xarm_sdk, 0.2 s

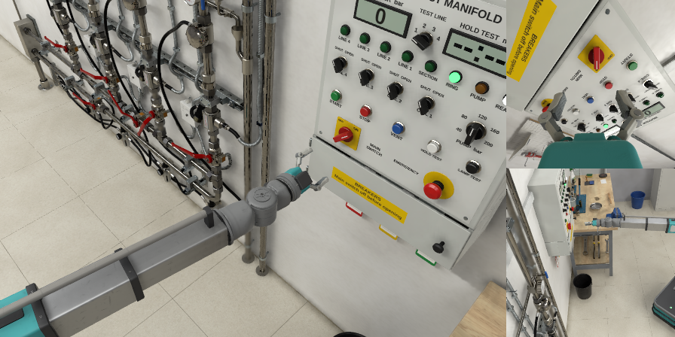R 646 -790 1289, 71 -70 0, 50 50 71, 70. Camera -127 -642 2020, 72 1 -70, 2 -100 0
arm.set_servo_cartesian([645.7, -789.9, 1288.7, 90.0, 44.9, 45.5])
arm.set_gripper_position(848)

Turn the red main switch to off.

arm.set_servo_cartesian([645.6, -789.8, 1288.7, 90.1, 44.9, 45.5])
